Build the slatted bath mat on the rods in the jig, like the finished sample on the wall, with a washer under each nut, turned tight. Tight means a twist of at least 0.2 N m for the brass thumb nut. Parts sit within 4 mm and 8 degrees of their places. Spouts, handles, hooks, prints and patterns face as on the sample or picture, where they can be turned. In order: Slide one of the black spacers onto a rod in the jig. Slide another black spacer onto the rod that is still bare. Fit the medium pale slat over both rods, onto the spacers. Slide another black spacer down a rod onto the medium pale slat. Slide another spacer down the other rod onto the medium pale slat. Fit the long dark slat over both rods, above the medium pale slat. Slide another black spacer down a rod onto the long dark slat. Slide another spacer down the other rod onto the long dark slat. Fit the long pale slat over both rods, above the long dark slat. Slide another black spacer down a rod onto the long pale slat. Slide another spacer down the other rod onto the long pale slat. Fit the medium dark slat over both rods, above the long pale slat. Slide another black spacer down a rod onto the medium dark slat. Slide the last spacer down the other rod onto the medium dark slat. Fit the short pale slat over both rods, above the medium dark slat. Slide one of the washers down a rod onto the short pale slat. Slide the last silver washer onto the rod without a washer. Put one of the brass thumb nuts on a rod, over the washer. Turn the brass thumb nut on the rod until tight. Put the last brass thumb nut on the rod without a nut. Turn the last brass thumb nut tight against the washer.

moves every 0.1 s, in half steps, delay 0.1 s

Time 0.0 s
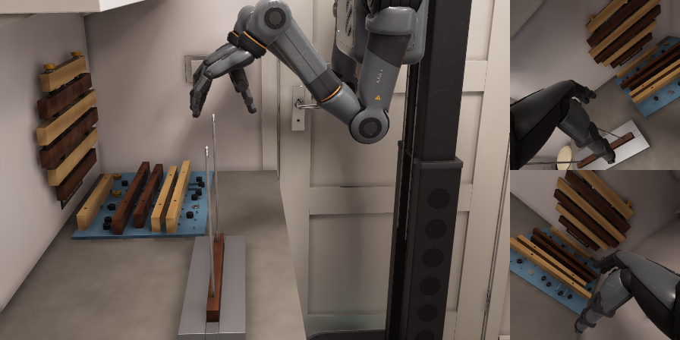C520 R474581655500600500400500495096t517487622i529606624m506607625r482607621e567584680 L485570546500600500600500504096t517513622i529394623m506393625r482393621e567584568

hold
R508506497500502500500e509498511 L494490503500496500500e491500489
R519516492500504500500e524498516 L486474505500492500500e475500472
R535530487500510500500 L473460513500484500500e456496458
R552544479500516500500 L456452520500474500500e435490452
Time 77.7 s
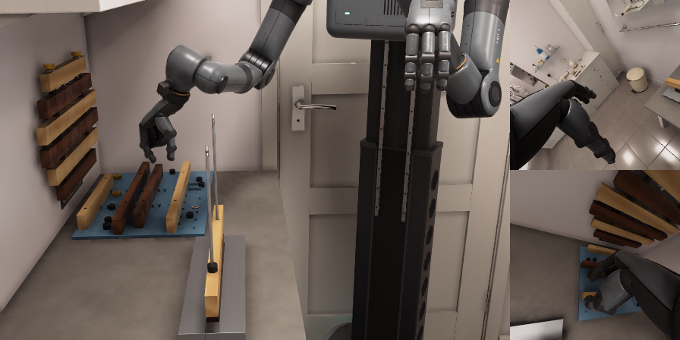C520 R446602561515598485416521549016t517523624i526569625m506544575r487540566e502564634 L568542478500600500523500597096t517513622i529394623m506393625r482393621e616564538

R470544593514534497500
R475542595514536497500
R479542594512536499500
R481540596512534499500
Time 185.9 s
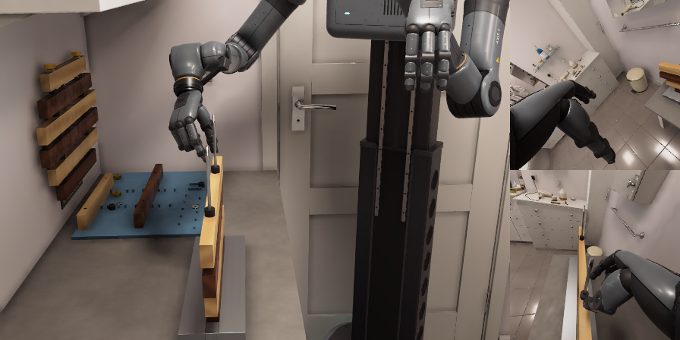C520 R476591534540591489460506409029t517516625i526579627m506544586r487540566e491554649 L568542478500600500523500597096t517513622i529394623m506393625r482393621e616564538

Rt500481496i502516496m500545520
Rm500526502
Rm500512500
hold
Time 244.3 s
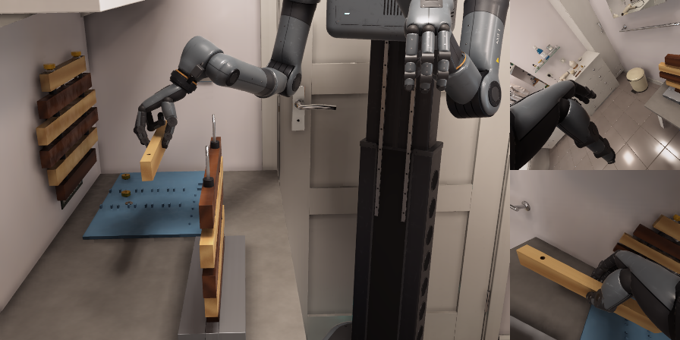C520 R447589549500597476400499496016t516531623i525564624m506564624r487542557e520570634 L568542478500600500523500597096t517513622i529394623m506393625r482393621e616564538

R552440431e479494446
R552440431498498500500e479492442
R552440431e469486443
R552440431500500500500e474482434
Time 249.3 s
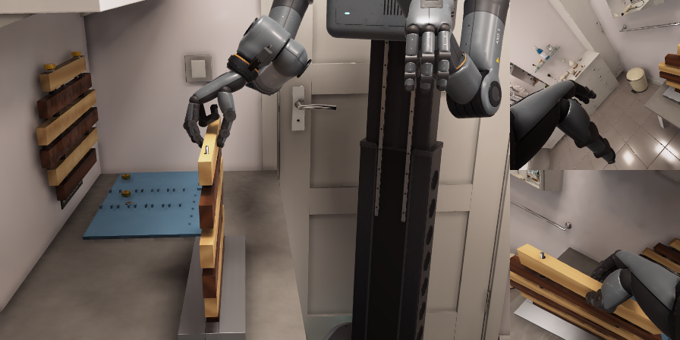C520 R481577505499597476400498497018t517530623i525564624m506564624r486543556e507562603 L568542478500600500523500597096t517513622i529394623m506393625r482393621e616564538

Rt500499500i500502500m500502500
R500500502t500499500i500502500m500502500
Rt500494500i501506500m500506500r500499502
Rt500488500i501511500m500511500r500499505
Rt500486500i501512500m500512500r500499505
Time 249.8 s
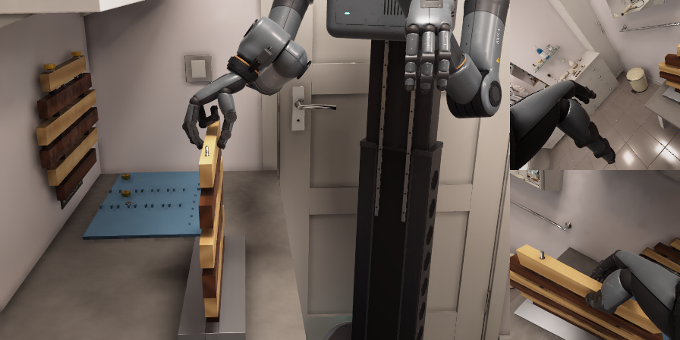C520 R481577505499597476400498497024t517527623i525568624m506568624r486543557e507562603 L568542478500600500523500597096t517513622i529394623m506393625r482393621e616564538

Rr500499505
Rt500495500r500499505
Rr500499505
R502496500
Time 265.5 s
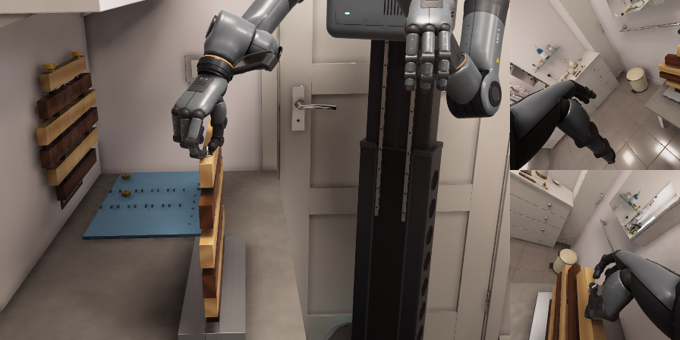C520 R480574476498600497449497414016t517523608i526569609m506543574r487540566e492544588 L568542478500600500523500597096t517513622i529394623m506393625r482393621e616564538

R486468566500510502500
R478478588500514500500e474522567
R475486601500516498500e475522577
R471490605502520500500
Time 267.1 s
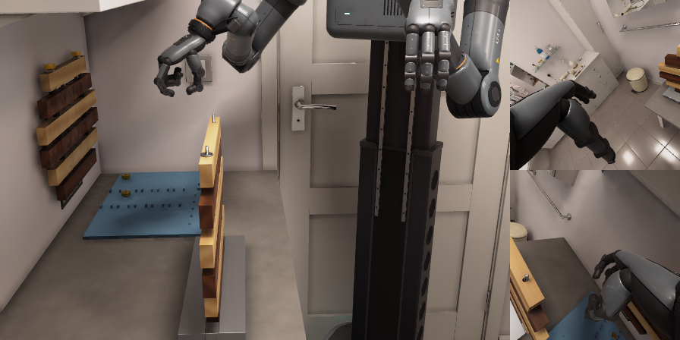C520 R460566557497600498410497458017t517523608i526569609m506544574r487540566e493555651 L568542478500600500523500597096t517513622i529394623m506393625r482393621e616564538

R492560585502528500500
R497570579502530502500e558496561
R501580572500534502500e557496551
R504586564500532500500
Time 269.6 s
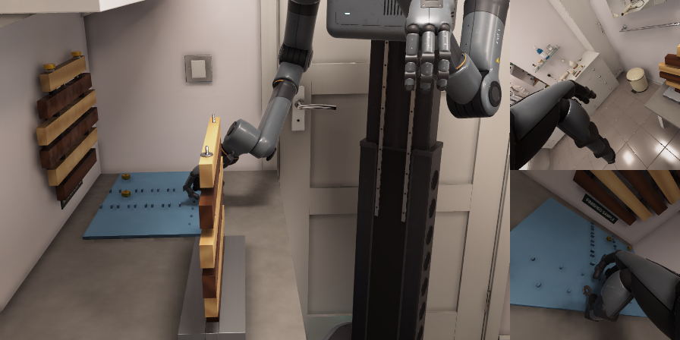C520 R465651611497600501406497533017t517523608i526569609m506544574r487540566e531560669 L568542478500600500523500597096t517513622i529394623m506393625r482393621e616564538

R500524498
R500514500
hold
hold
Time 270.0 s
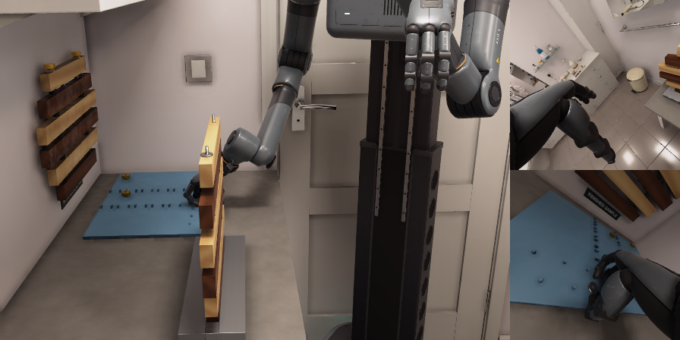C520 R465656611497600501406497534017t517523608i526569609m506544574r487540566e531562667 L568542478500600500523500597096t517513622i529394623m506393625r482393621e616564538

R500502500
Rt500503500i499497500
Rt500505500i499495499
Ri499494499
Ri499495500
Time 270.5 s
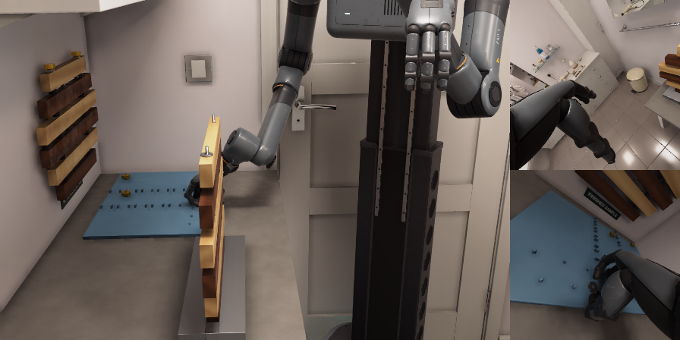C520 R465656611498600500406498534014t517524607i526566609m506544574r487540566e531562667 L568542478500600500523500597096t517513622i529394623m506393625r482393621e616564538

Ri499495500
Rt500503500i499495500
Rt500503500i499495500
Rt500504500i499495500
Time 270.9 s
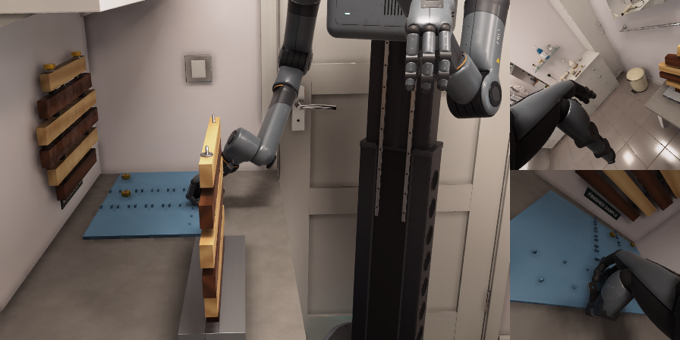C520 R465656611498600500406498534008t517527607i525560609m506544574r487540566e531562667 L568542478500600500523500597096t517513622i529394623m506393625r482393621e616564538

Rt501501500i500499499
Rt501503498i500497497m500500498r500500498
R500502502m500500497r500500497
Rt500504499i499495498m500500497
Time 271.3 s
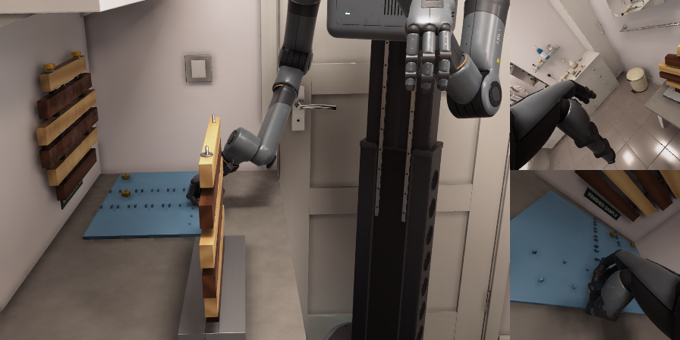C520 R465656611497600500406497534007t517528608i525559609m506544574r487540566e531562667 L568542478500600500523500597096t517513622i529394623m506393625r482393621e616564538

Rm500500497r500500497
hold
Rm500500497r500500497
R500498500
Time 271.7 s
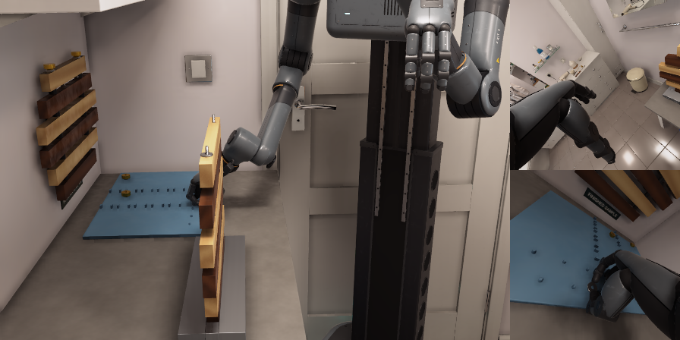C520 R465656611497600500406497534006t517529608i525559610m506544570r487540562e531562667 L568542478500600500523500597096t517513622i529394623m506393625r482393621e616564538

R500494500m500500497r500501497
R500486500
R500478500
R498470500m500501498r500501499
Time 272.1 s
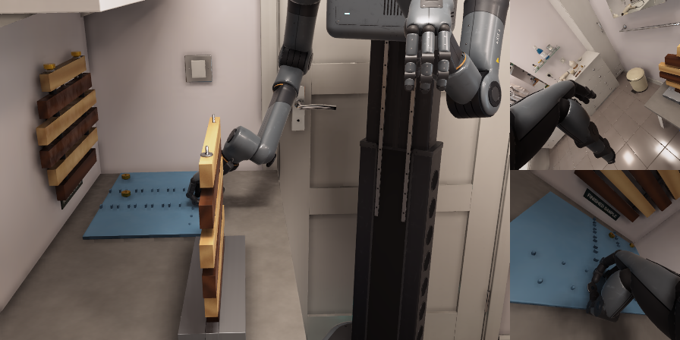C520 R465654611498600500406498534006t517528608i525559610m506544567r487541559e531561668 L568542478500600500523500597096t517513622i529394623m506393625r482393621e616564538

R491448495500496502500
R483428486500492502500
R469420473500484500500e474484520
R456418458500474498500e455482516
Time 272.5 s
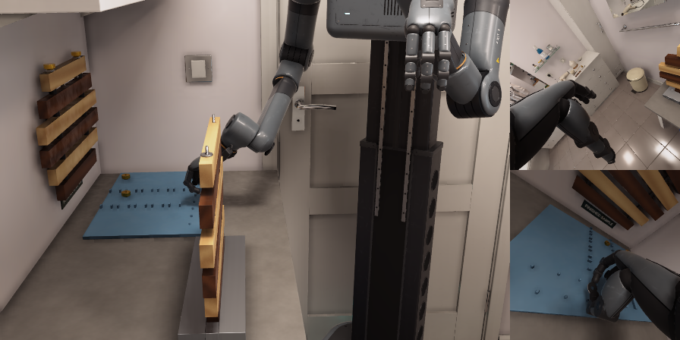C520 R463643609497600500405497531007t517528608i525559610m506545565r487542558e532559671 L568542478500600500523500597096t517513622i529394623m506393625r482393621e616564538

R449416452500470500500e449482513
R449418450500468500500e447482511
R457420450500464500500e445480509
R467420447500464500500e444476507
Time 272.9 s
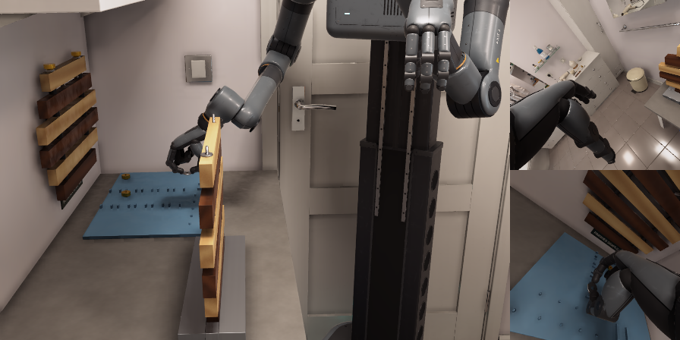C520 R453625599497600500400497509007t517528608i525559610m506545565r487542558e521555675 L568542478500600500523500597096t517513622i529394623m506393625r482393621e616564538

R479424444500464500500
R489428441500464500500
R498434440498464500500
R504440439500462500500
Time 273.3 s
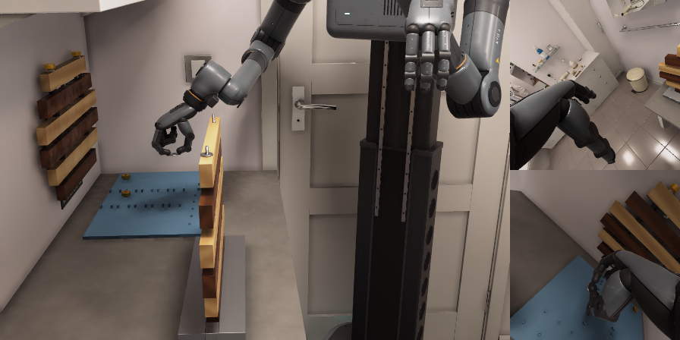C520 R448608587497600499402497481007t517528608i525559610m506545565r487542558e509550675 L568542478500600500523500597096t517513622i529394623m506393625r482393621e616564538

R512442437500462498500e451476490
R520442434500464498500e451476486
R526444433498464500500
R530444433498464500500
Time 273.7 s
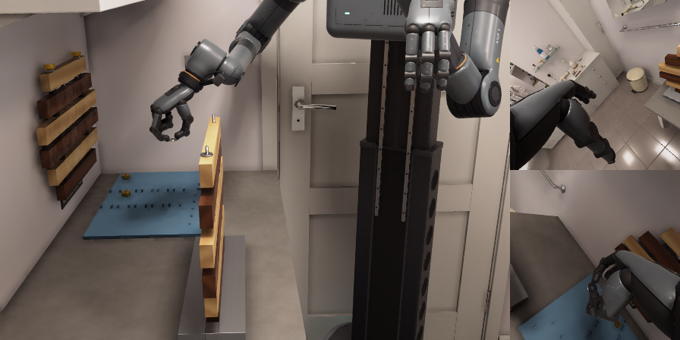C520 R451595573498600499411498454007t517528608i525559610m506545565r487542558e499545673 L568542478500600500523500597096t517513622i529394623m506393625r482393621e616564538

R532446433500464500500
R534448435500464500500
R538448434500464498500
R542446432500466498500
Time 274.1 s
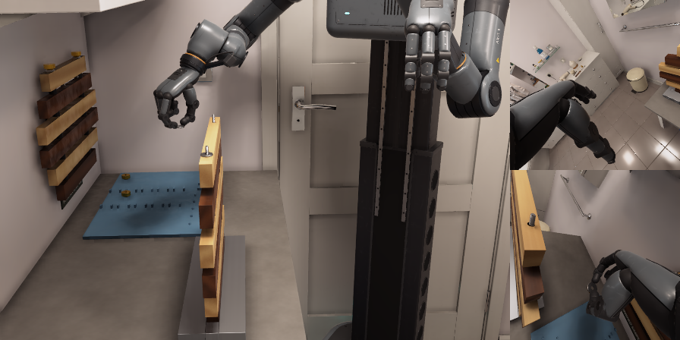C520 R458583558498600498428497431007t517528608i525559610m506545565r487542558e490542666 L568542478500600500523500597096t517513622i529394623m506393625r482393621e616564538

R552446431498470500500
R558448432498472500500
R562452434500472498500
R561460440500474498500
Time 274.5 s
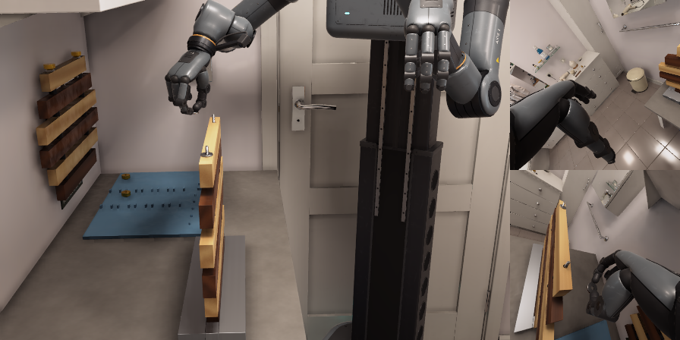C520 R469572544498600497446497416007t517528608i525559610m506545565r487542558e481541655 L568542478500600499523500597096t517513622i529394623m506393625r482393621e616564538

R543486460500482500500
R522508480500492500500
R507512493
R502506498
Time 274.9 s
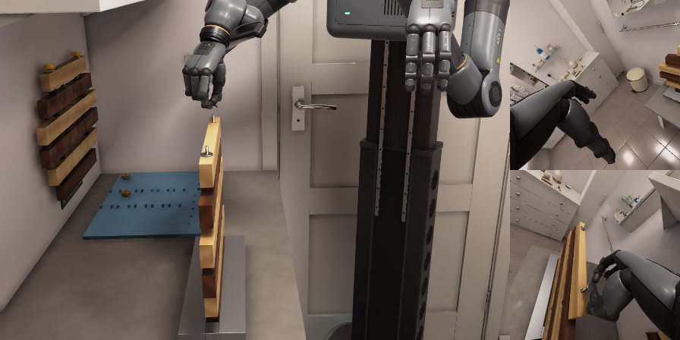C520 R479568534499600498458498409007t517528608i525559610m506545565r487542558e478542645 L568542478500600500523500597096t517513622i529394623m506393625r482393621e616564538

hold
hold
hold
R502508500
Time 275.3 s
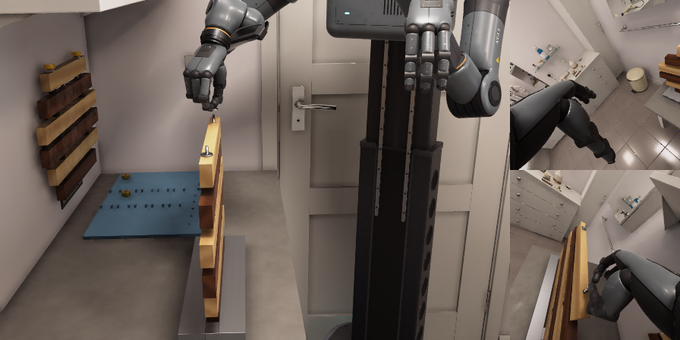C520 R479569534499600498458498409007t517528608i525559610m506545565r487542558e478543645 L568542478500600500523500597096t517513622i529394623m506393625r482393621e616564538

R502516500
R500516500498500498500
R498514500
R500508500500500500500
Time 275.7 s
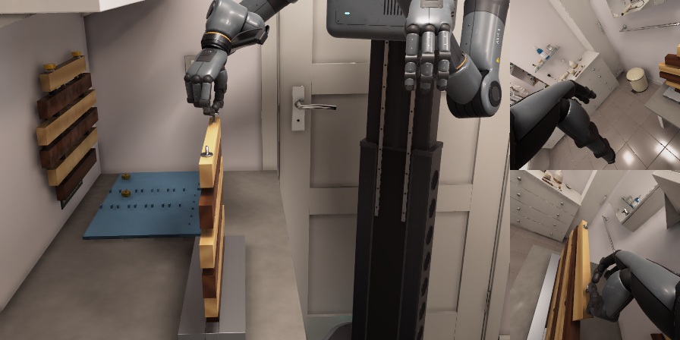C520 R479571534500600497458497409007t517528608i525559610m506545565r487542558e479543646 L568542478500600500523500597096t517513622i529394623m506393625r482393621e616564538

hold
hold
R500500500
hold
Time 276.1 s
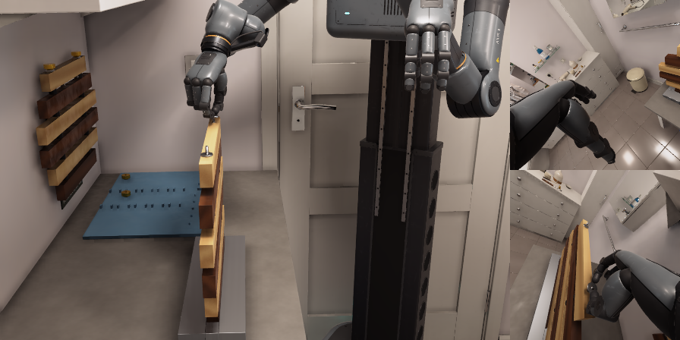C520 R479572534500600497458497409007t517528608i525559610m506545565r487542558e480544646 L568542478500600500523500597096t517513622i529394623m506393625r482393621e616564538

R500506500
R500510500
R500512500
R498512500502500502500i500496498
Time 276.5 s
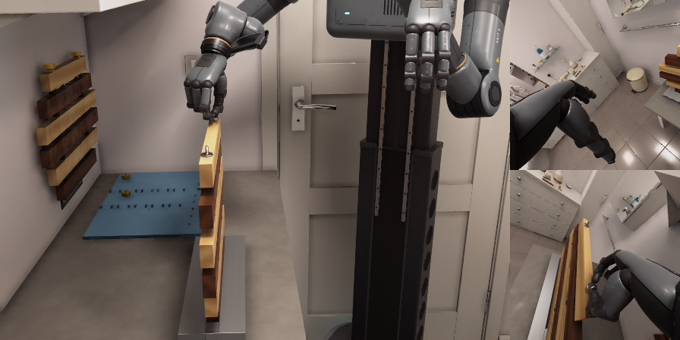C520 R479574534500600497458497409007t517528608i525559609m506545565r487542558e480544646 L568542478500600500523500597096t517513622i529394623m506393625r482393621e616564538

R498508500t500501499i500499499
R500502500t500499500i500501500
Rt500498500
Rt500497500i500502500
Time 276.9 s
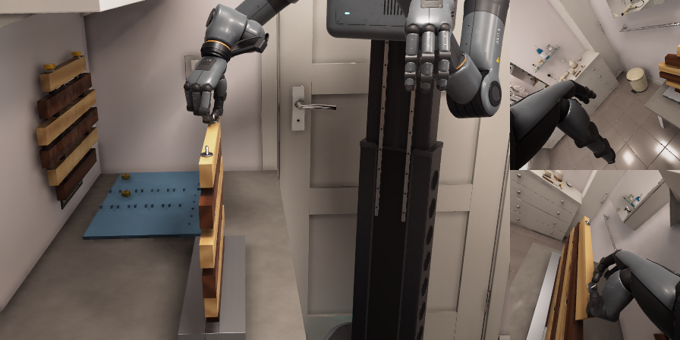C520 R479575534499600498458498409007t517528608i525559609m506545565r487542558e480544646 L568542478500600500523500597096t517513622i529394623m506393625r482393621e616564538

Rt500494501i501509500m500499504r500499504
Rt500495500i501509500m500499507r500499505
Rt501498500m500499507r500499506
Rt500500499m500500505r500499505
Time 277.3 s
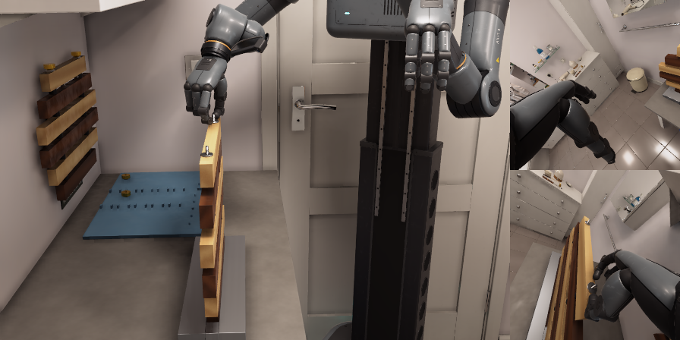C520 R479575534499600498458498409016t517522608i526568609m506543570r487541562e480544646 L568542478500600500523500597096t517513622i529394623m506393625r482393621e616564538

Rm500500503
Rr500500502
hold
hold
R500484500m500500501e490490501
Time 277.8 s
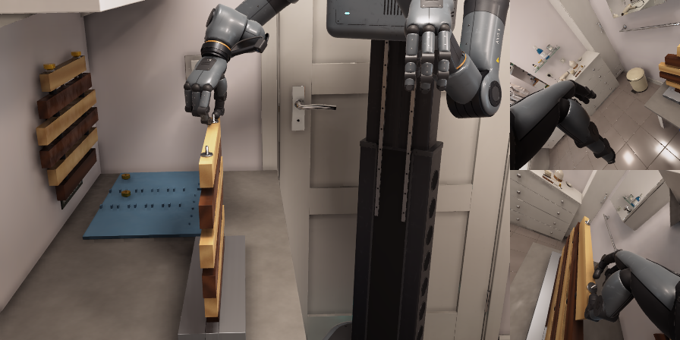C520 R479575534499600498458498409016t517523607i526569609m506543574r487540566e480544646 L568542478500600500523500597096t517513622i529394623m506393625r482393621e616564538

R500468502
R500464502498500500500
R502470500498498498500
R500482500
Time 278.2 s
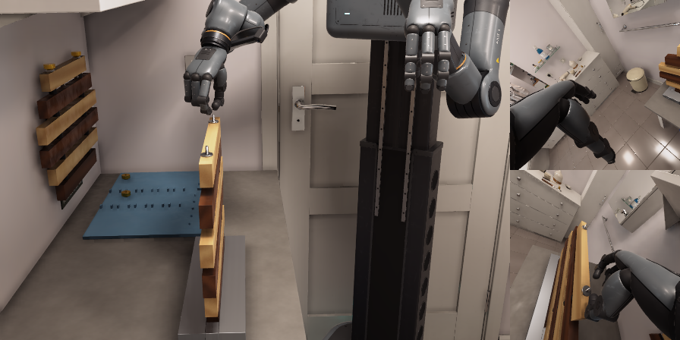C520 R479569534499600497458497409016t517523607i526569609m506543575r487540566e478542646 L568542478500600500523500597096t517513622i529394623m506393625r482393621e616564538

R500494500500500500500
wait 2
Rt500500501i500501501
Rt500495508i501509509m500502511
Rt500482515i502523515m500510531
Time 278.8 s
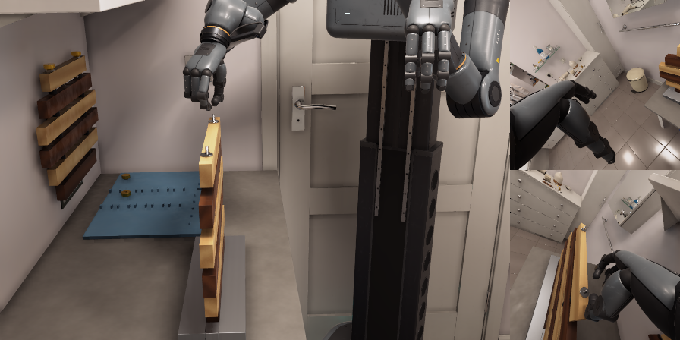C520 R479568534499600497459497409017t517523608i526569610m506543575r487540566e478542645 L568542478500600500523500597096t517513622i529394623m506393625r482393621e616564538

Rt500472514i502530512m500538546
Rt500471506i502523505m500559536
Rm500552516
Rt500491498i501505499m500526501
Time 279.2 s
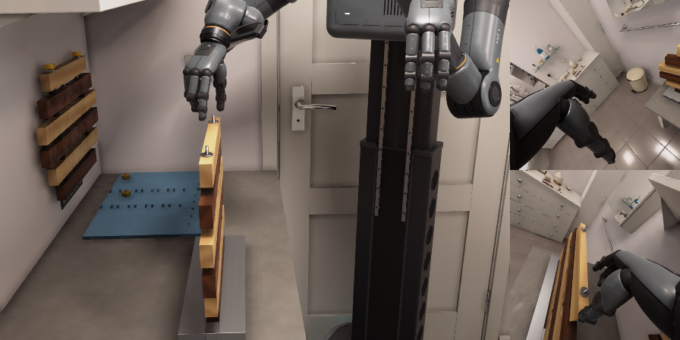C520 R479568534499600497459497409077t517496624i529601625m506578623r487540566e478542645 L568542478500600500523500597096t517513622i529394623m506393625r482393621e616564538

Rm500510499
hold
R492502505500502500500t500505502i499493501m500494500
R481506516500504500500t500511502i499487501m500488500
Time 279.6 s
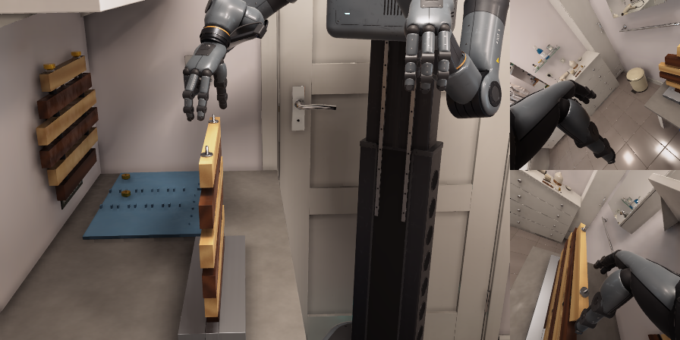C520 R479568534499600497459497409096t516487622i529606624m506606625r487540566e478542645 L568542478500600500523500597096t517513622i529394623m506393625r482393621e616564538

R463512532500510500500i499486501m500488500
R444518547500516500500t500511501i499489500m500488500
R431524559500522500500i499489500m500488500
R424528565502528500500t500504499i499489500m500488500
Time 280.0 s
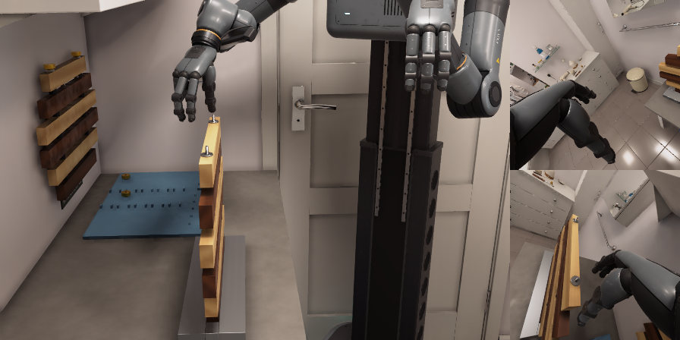C520 R471571540500600497452497412076t517499625i527590625m506592625r487540566e479540652 L568542478500600500523500597096t517513622i529394623m506393625r482393621e616564538

R423530563502532500500t500504498i499489500m500488500
R429530561500534500500t500507499i499494500m500489500
R435530558500534500500t500510500i500495500m500495500
R441532556502532500500t500512500i500496500m500496500
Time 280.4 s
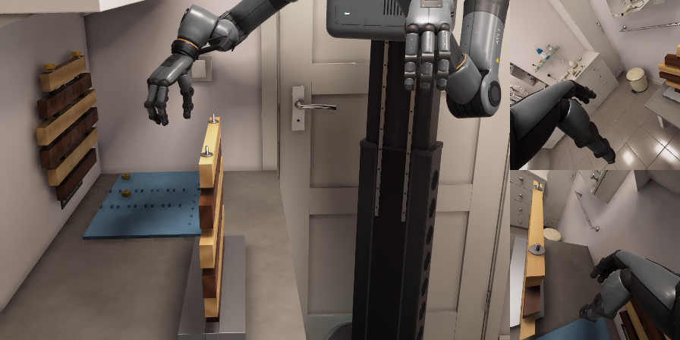C520 R454577554500600497433498426054t517506624i526577625m506577625r487540566e485540663 L568542478500600500523500597096t517513622i529394623m506393625r482393621e616564538

R441536558502528500500t500511500e518500526
R442546564500522500500t500502499i500497499m500496499e521496530
R450558567500520502500t500501500i500499500m500499500
R466570567502524502500
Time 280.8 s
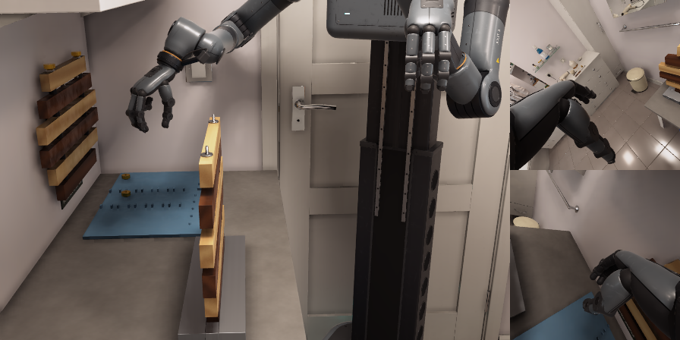C520 R441585567500600498419499442038t517518624i526573625m506573624r487540566e489540669 L568542478500600500523500597096t517513622i529394623m506393625r482393621e616564538

R474574567502526500500t500505500i500498500m500499500r500500499
R474570567500524500500t500502500i500501500m500501500r500500501
R470562567500526500500t500502500i500501500
R466554565500532500500r500500501
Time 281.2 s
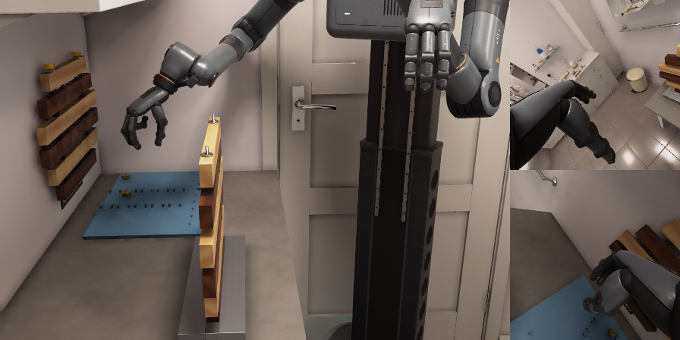C520 R434601582500600498409499458035t517520624i526572625m506572624r487540566e498544674 L568542478500600500523500597096t517513622i529394623m506393625r482393621e616564538

R462552568502534500500
R460554572502534500500e520516496
R457554574500534500500e514514495
R455554576500532500500
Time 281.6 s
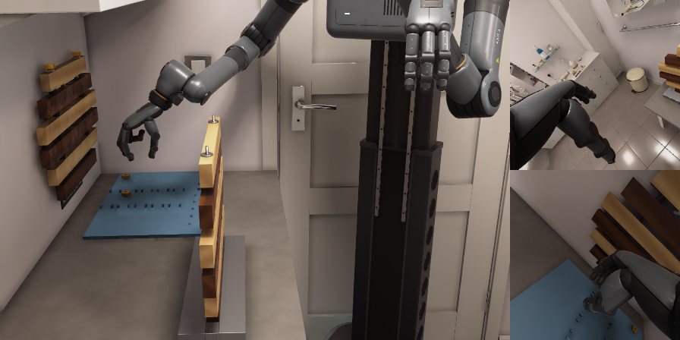C520 R425613597500600499402500482036t517520624i526573625m506573625r487540567e504548673 L568542478500600500523500597096t517513622i529394623m506393625r482393621e616564538

R453552577502528500500
R453552577502528500500
R455554576500526502500
R455554576500524502500
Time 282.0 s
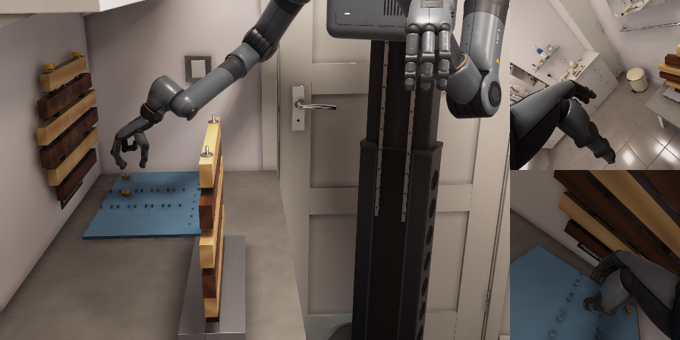C520 R415625614501600499400501505036t517520624i526573625m506573625r487540567e505551671 L568542478500600500523500597096t517513622i529394623m506393625r482393621e616564538

R458558568502520500500
R467564553502514500500e481512464
R479560534500510502500e485510465
R491544515500504502500e491510473
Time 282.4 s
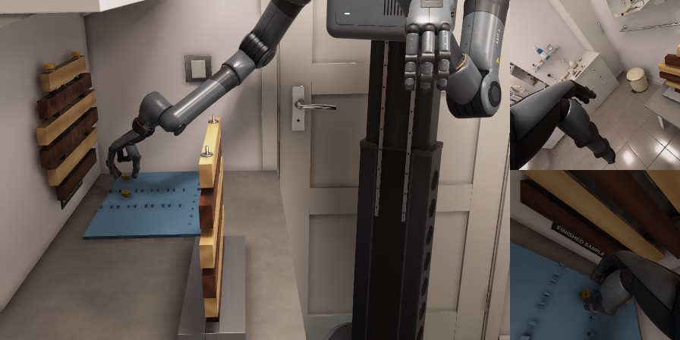C520 R405638629501600500402501520036t517520624i526573625m506573625r487540567e503554664 L568542478500600500523500597096t517513622i529394623m506393625r482393621e616564538

R498526504e496508482
R500510500e499506492
R500502500
hold
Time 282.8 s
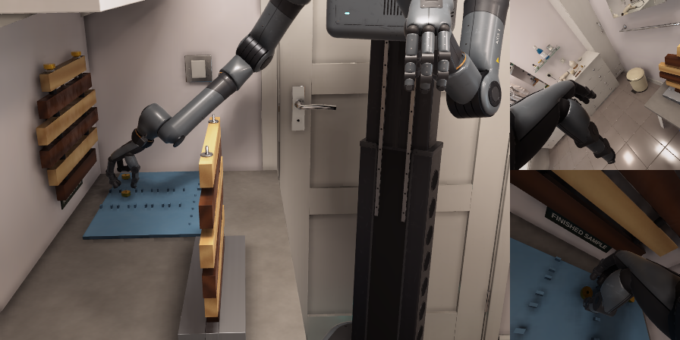C520 R404645631500600500402500522036t517520624i526573625m506573625r487540567e501556660 L568542478500600500523500597096t517513622i529394623m506393625r482393621e616564538

hold
hold
R502514500
R502526500
R500528500
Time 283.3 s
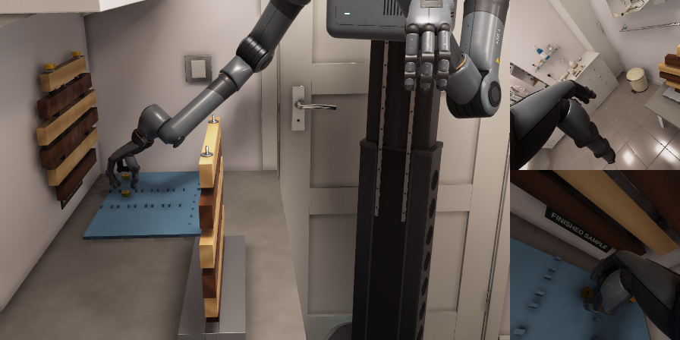C520 R404646631500600500402500522036t517520624i526573625m506573625r487540567e501557659 L568542478500600500523500597096t517513622i529394623m506393625r482393621e616564538

R498524500
R500514500
hold
hold
